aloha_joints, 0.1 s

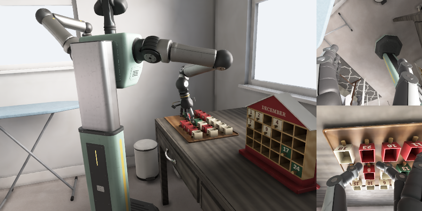R joints 47 77 -76 140 -83 -38 112, 293 -362 878, 12 -17 -98, 77 63 -1, 29, tips 0 -24 145, 23 100 131, 0 23 147, -23 102 129. L joints 8 132 0 125 -70 39 -141, 359 430 1197, 0 0 -100, 0 -100 0, 126, tips 0 76 145, 23 -74 147, 0 -74 147, -23 -74 147. Torso joints 796. Base. Camera -964 -727 1303, 88 41 -24, 41 -91 -5
[0.139, 2.306, 0.002, 2.180, -1.223, 0.676, -2.461, 1.00, 0.000, 0.076, 0.145, 0.023, -0.074, 0.147, 0.000, -0.074, 0.147, -0.023, -0.074, 0.147, 0.820, 1.348, -1.334, 2.437, -1.450, -0.671, 1.952, 0.23, 0.000, -0.024, 0.145, 0.023, 0.100, 0.131, 0.000, 0.023, 0.147, -0.023, 0.102, 0.129, 0.796, 0.000, 0.000, 0.000]

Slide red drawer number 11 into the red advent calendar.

[0.139, 2.308, 0.003, 2.178, -1.224, 0.679, -2.463, 1.00, 0.000, 0.076, 0.145, 0.023, -0.074, 0.147, 0.000, -0.074, 0.147, -0.023, -0.074, 0.147, 1.090, 1.259, -1.602, 2.419, -1.464, -0.645, 2.055, 0.23, 0.000, -0.024, 0.146, 0.023, 0.103, 0.129, 0.000, 0.022, 0.147, -0.023, 0.102, 0.129, 0.794, 0.000, 0.000, 0.000]
